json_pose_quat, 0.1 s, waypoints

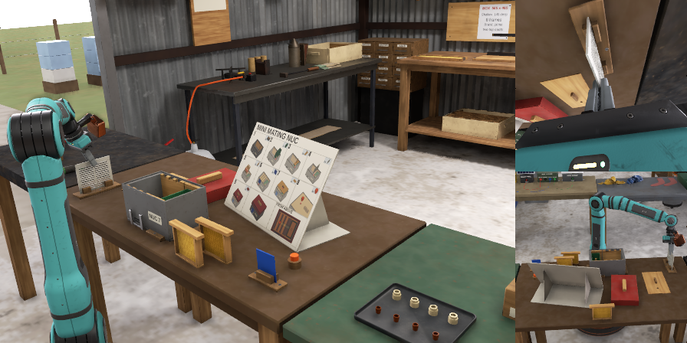R 434 458 115, 39 -3 -92, 6 100 0, 2. Base. Camera -439 -1208 673, 68 65 -34, 67 -74 -6
{"arm": {"position": [0.434, 0.458, 0.115], "rotation": [0.200, 0.029, 0.979, -0.007], "gripper": 0.002}, "base": [0.000, 0.000, 0.000]}

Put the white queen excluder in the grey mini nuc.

{"arm": {"position": [0.434, 0.458, 0.185], "rotation": [0.201, 0.034, 0.979, -0.007], "gripper": 0.000}}
